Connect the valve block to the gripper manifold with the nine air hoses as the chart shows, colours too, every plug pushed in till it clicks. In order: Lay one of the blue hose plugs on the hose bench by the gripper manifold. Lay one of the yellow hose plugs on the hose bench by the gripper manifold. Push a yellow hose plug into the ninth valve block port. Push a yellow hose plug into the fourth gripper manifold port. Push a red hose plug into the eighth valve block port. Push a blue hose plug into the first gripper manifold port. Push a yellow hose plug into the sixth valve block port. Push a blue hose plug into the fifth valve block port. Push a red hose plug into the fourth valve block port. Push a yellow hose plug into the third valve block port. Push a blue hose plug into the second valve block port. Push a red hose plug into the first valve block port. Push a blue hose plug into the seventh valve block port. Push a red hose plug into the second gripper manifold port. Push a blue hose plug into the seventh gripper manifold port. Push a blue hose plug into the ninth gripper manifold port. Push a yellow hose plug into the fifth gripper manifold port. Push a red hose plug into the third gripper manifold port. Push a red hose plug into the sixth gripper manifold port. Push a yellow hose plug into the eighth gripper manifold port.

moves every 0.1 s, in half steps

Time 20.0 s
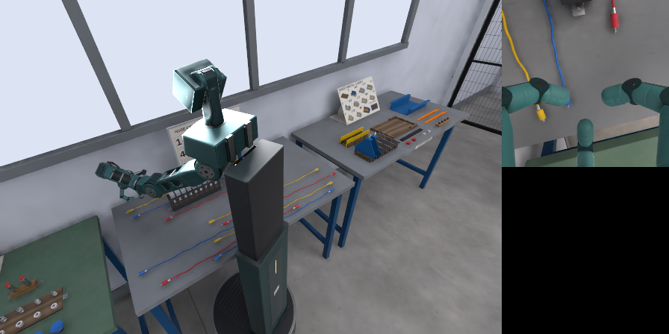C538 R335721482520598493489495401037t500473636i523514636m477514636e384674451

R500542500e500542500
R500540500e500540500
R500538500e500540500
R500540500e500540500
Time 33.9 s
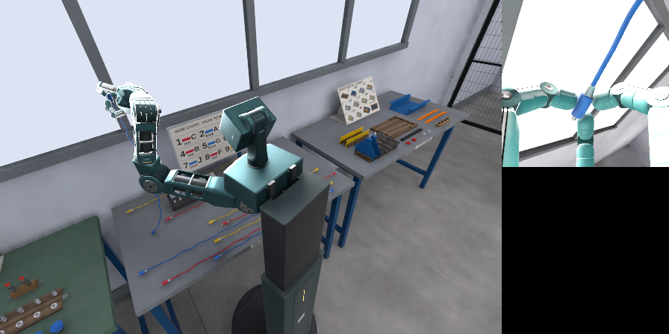C538 R373572453407502537463500407018t500482636i514508636m486508636e406636418

Ri500498499m501497498
Ri500498499m501497498
R496502502i499498499m501498499
Ri499498499m501498499
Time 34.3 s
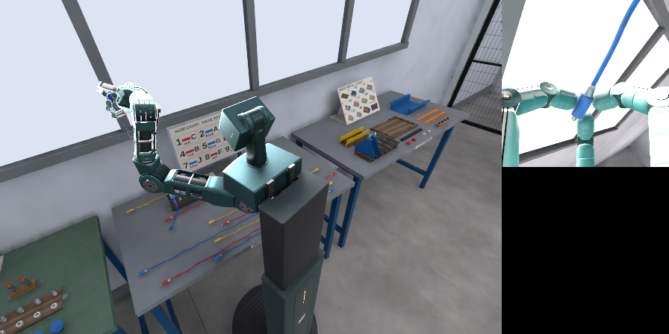C538 R371573454407502537463500407018t500482636i514508636m486508636e406636418

Ri499498499m501497499
Ri500498499m501497499
Ri500498499m501497499
Ri500498499m502497499
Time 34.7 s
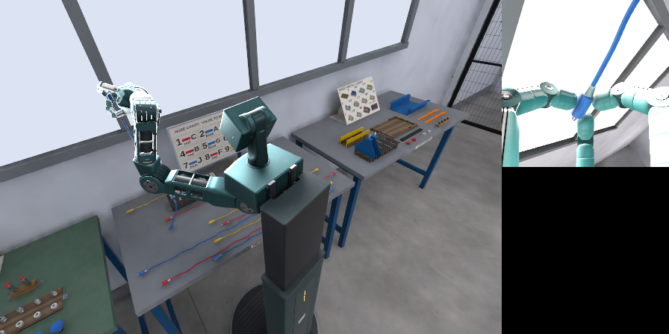C538 R372572453407502537463500407018t500482636i515508636m486508636e406636417

Ri499498500m502497499
Ri499498500m502497499 B500500500
R508502503500502500500i499498500m501498499
R519508513498506502500i500498499m501498498
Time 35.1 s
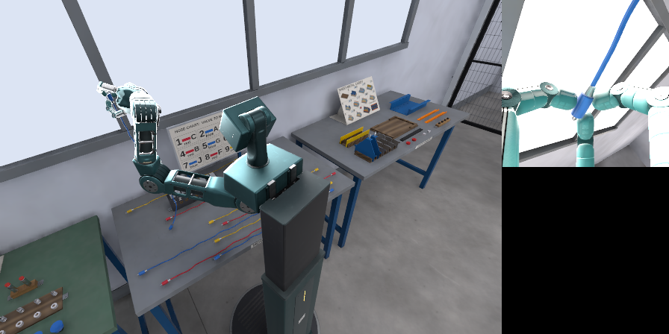C538 R372572453407502537463500407018t500482636i514508636m486508636e406636418

R530518526498512502500i500498499m501497498
R543526537498516504500i500498499m502497498
R555530546496520504500i499498499m502497499
R563534551496522504500i499497499m502497499
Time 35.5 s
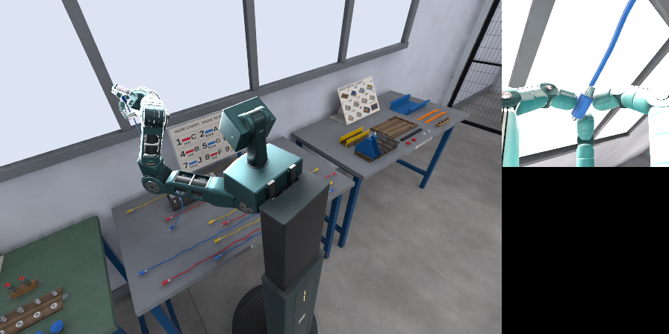C538 R381578461412500547453497412018t500482636i515508636m486508636e406640422

R568538553496524504500t500504498i499497499m502497499
R568540555496524506500i498497499m502497498
R568542555496524506500i498497499m503496498
R568546555496526504500i499497499m503496498
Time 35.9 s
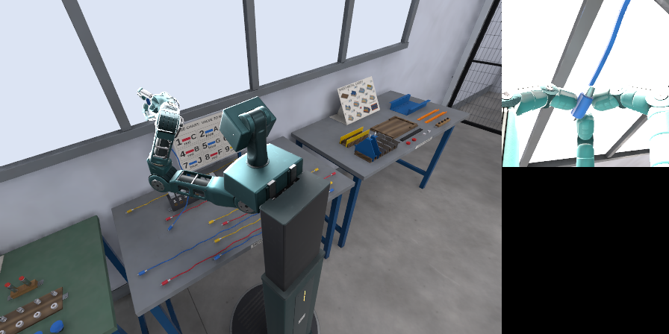C538 R395585472420499560440493420017t500482636i514508636m486508636e407647431

R568546555496526504500i499497499m502496498
R568546555494524506500t500504498i499497499m502496498
R568550555494524504500i500497499m501497498
R570552555496524504500i500498499m501498499
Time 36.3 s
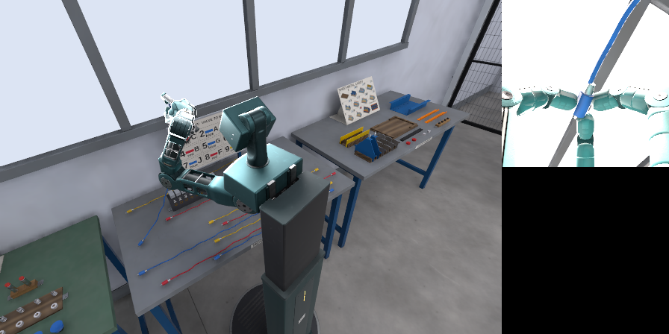C538 R412597486434499575425487435016t500482636i514508636m486508636e411655442

R570552555496524504500t500503498i500498499m501498499
R570554555494526504500i500498499m501498499
R570558553494526504500i500498500m501498499
R571560551494524506500i500498500m501498499
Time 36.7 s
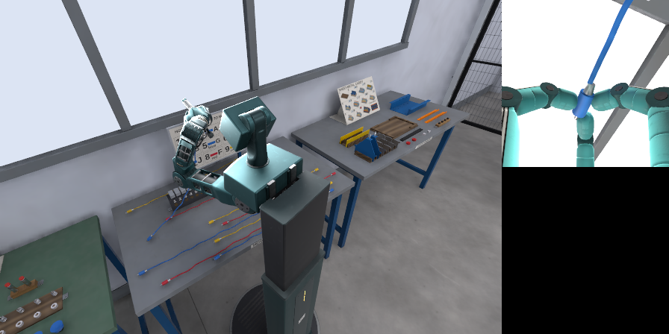C538 R428609498450500586415482450016t500482636i514508636m486508636e419666455

R569562551494522506500i500498500m501498499
R569564551494522504500i500498499m501498499
R569566549494522504500i500498499m501498499
R565568547492522503500i500498499m501498499
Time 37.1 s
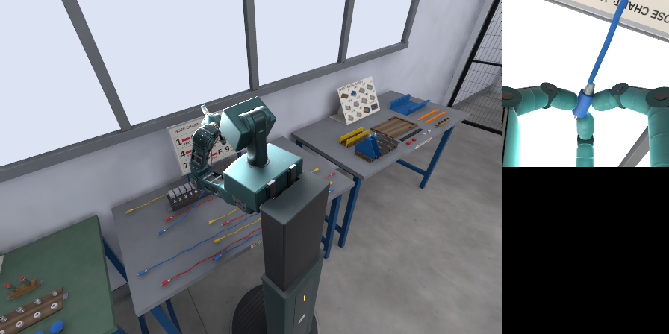C538 R444623509464502593409477466016t500482636i514508636m486508636e432680466

R563570545492522503500i500498500m501498499
R563574543492520503500i500498500m502498499
R561576540490520503500i500498500m502498499
R561576540490520503500i500498499m501498499
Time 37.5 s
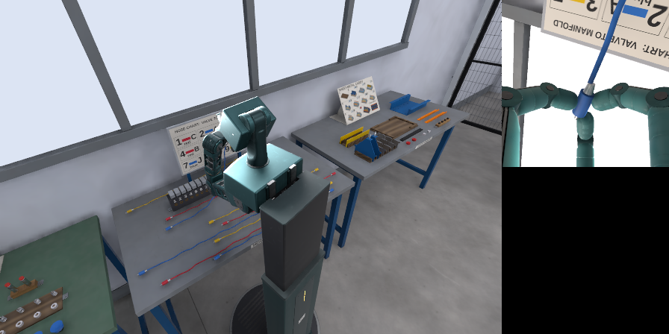C538 R458640519479507598406473482017t500482636i514508636m486508636e447696469

R559578538490518503500i500498500m501498499
R560580536488518503500i500498500m501498499
R560578536488516503500i500498500m502498499
R560580536486516503500i500498499m502498499
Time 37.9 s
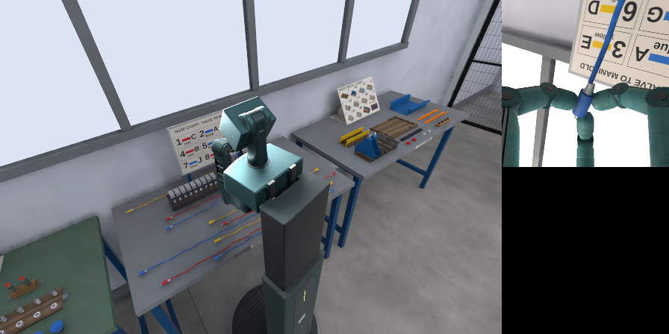C538 R472657527492515598405469497017t500482636i514508636m486508636e461709466

R560582536486516505500i500498499m502498499
R558582536486516505500i499498499m502497498
R556582534484516505500i500498499m502497498
R556582532482516505500t500504498i499497499m502497498
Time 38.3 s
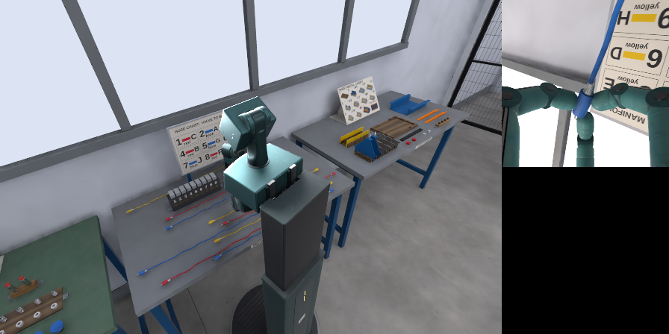C538 R485676535503526597407466512016t500482636i514508636m486508636e473717462

R556584532479516507500i499497499m502497498
R556584530479514507500i499497499m502497498
R554584530477514506500i499497499m502497498
R554586528475512508500i499497499m502497498
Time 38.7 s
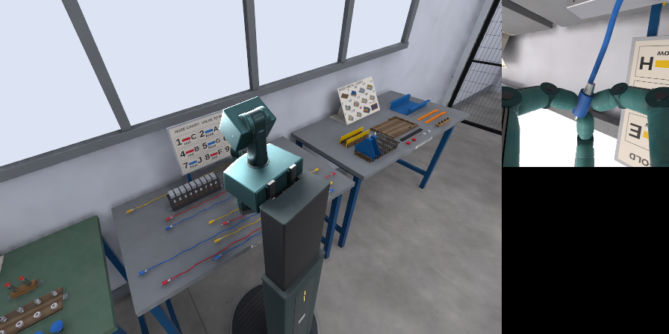C538 R497695542512541590410465527016t500482636i514508636m486508636e481721460

R552588526475512508500i499497499m502497498
R552588526473512508500i499497499m502497498
R552588526471510508500i499497499m502497498
R550588526471510510500i499497499m502497499
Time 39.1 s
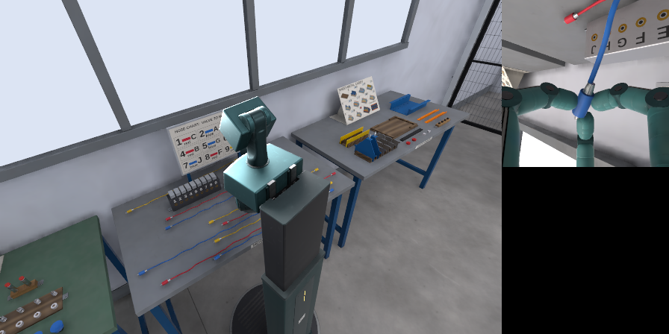C538 R509715548516559579416466542016t500482636i513508636m487508635e487720461

R550588526473510510500i499497499m502497499
R552588526473510510500i499497499m502497499
R550588526473508508500i499497499m502496498
R546584525473508508500i499497499m502496498
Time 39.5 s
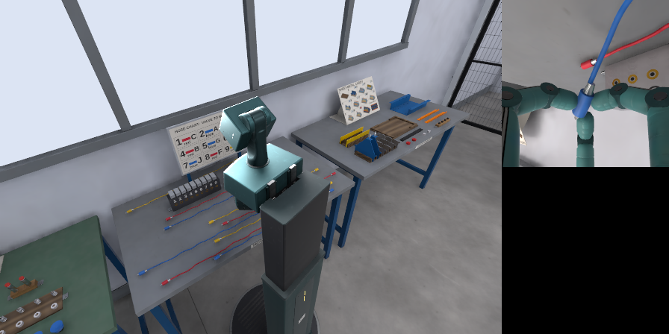C538 R520735553516575564421470554016t500482636i513508636m486508636e493715466

R542578525475506508500i500497499m502496498
R538566523479504507500i500497499m502496498
R531556518484502505500i500497499m502496498
R521540514488502503500i499497499m502496498
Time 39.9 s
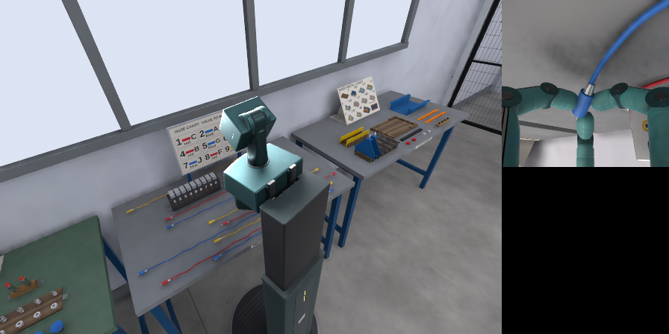C538 R529751558513585551425475561016t500482636i514508636m486508636e499706474

R515528509492502501500i499497499m502496498
R510518507494500500500i500497499m502496498
R506510502t500502499i500498500m501498499
Rt500499500i500499500m499500500
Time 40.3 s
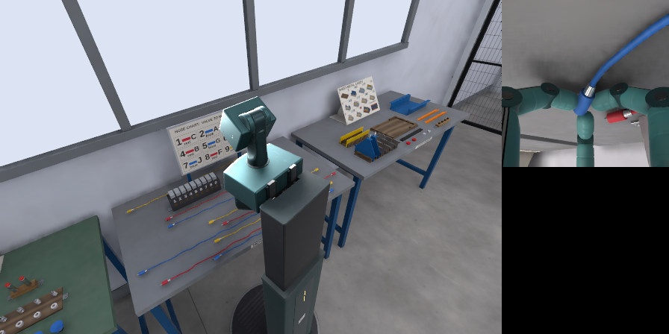C538 R531756559513588546425478563016t500483636i514508636m487508636e500700478

R500500500i501500500m499501500
Rt500498500i502501500m498501500
R498500500500500502500t500498500m497502500
R500500500t500497500i503502500m497502500
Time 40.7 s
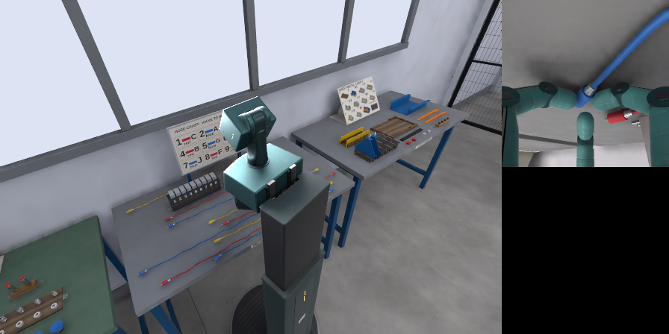C538 R531756559513588546426478563019t500480636i515509636m485509636e500700478

R500500500500500500500t500492500i507504500m492504500
Ri508504500m493504500
hold
Rm497502501
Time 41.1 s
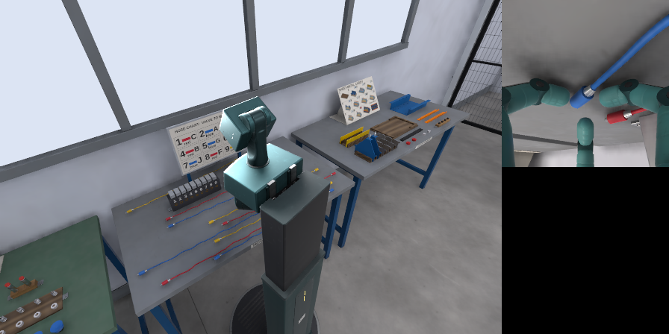C538 R531756559513588546426478563035t500473636i522513636m478513636e500700478

hold
hold
R500498500
R500496500
R500490500
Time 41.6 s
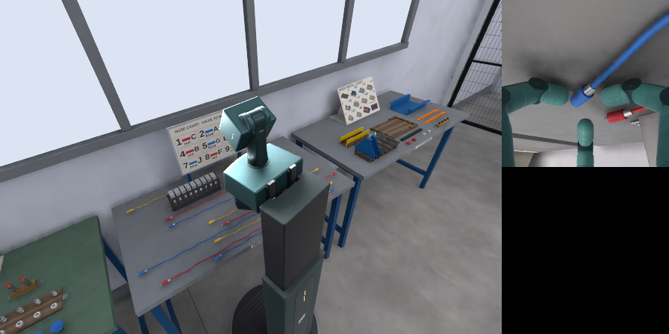C538 R531755559513588546426478563038t500472636i523513636m477513637e500700478

R500482500
R500470500504500498500
R500458498508500497500
R500458498510500497500
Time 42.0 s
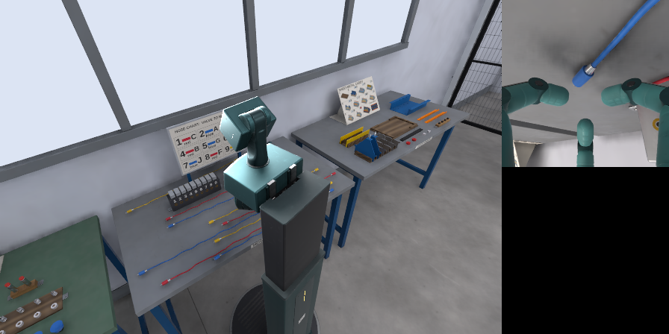C538 R531748559514586550425476562038t500472636i523513636m477514637e500702477

R500462498512500497500
R498474498510500499500
hold
R500498500
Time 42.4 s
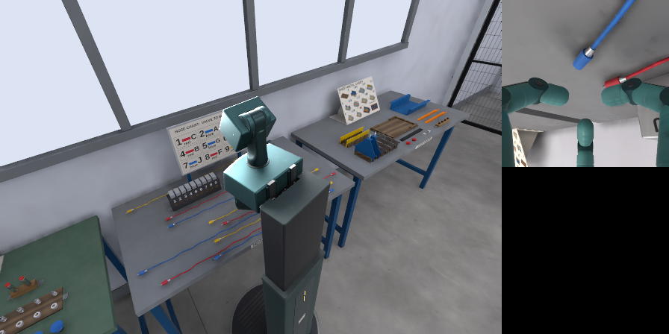C538 R531743559515583555425473561038t500472636i523513636m477514637e500706474

hold
hold
R492498497498496498500
R484494495496492496500
R472490492494486496500
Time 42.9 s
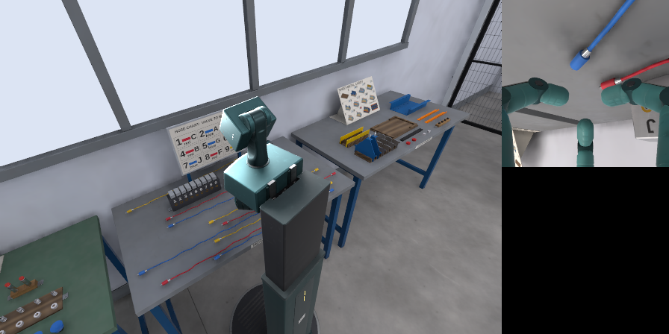C538 R529742558514583554422476558038t500472636i523513636m477514637e499706474

R463486489492482495500
R451482487490476493500
R441480482489472491500
R437478480489470491500
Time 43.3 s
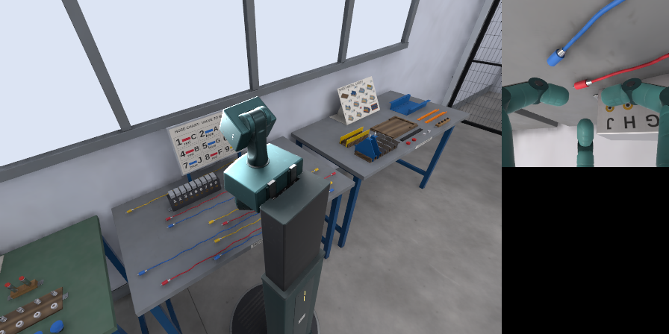C538 R517738555509587549411484543038t500472636i523513636m477514637e494709472

R435476481489468491500
R435476481487466489500
R435478479487466489500
R437478480489466491500
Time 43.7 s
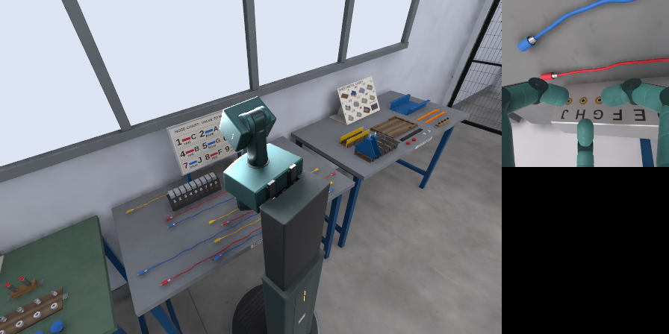C538 R505734551505590543403494524038t500472636i523513636m477514637e487711471

R437478482488466493500
R435478481489466491500
R435476481489468491500
R435478481488468493500
